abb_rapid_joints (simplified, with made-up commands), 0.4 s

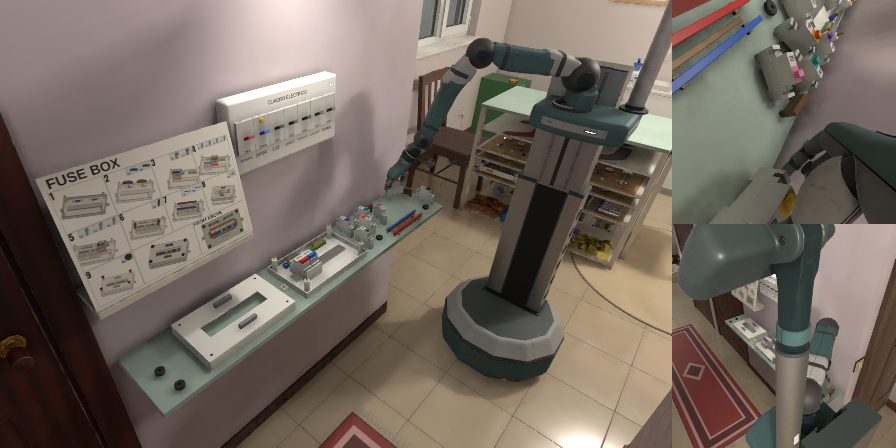R joints 58 75 86 -13 -51, 354 -499 80, -35 -33 -88, 92 -30 -25, 39, tips 15 10 124, 15 84 125, 6 44 66. Torso joints 888. Base. Camera 1716 353 936, -63 -54 -56, -66 75 3
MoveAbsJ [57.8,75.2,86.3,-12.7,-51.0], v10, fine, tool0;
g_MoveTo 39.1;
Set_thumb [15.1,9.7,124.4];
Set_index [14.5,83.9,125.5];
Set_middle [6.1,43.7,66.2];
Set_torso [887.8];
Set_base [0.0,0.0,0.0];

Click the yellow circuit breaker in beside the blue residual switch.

MoveAbsJ [57.9,74.2,86.9,-12.0,-50.8], v20, fine, tool0;
g_MoveTo 24.5;
Set_thumb [16.2,35.4,121.3];
Set_index [17.0,56.9,121.4];
Set_middle [6.1,43.7,63.2];
Set_base [-0.2,0.0,0.0];
